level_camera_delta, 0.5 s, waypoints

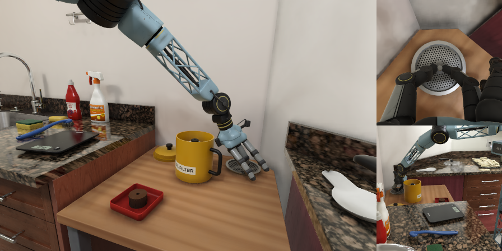R 234 338 729, 46 88 9, 28 -5 -96, 8, tips 0 -16 175, 30 117 163, 0 16 177, -30 117 163. Camera 368, 1 25 97, 100 -3 0

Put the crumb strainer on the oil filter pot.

R499468500500500500492t500509497i500485510m500487495r500485510
